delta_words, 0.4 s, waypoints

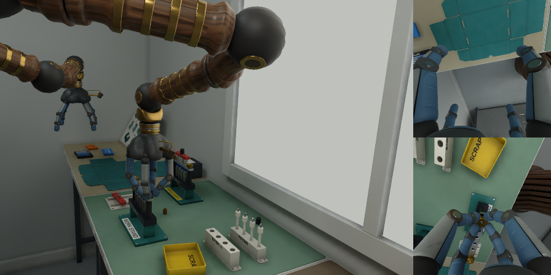R -158 362 919, 0 100 0, -100 0 4, 19, tips 0 -19 179, 20 -1 179, 1 20 179, -19 1 178. L -610 280 1529, 0 100 0, 88 0 -48, 195, tips 0 110 179, 110 0 179, 0 -110 179, -110 0 179. Camera 520, 1 20 98, 100 -4 0

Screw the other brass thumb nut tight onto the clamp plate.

R up 1 cw 47 close 15t500512493i480501489m498481489r518499489 L right 0 tipaway 0
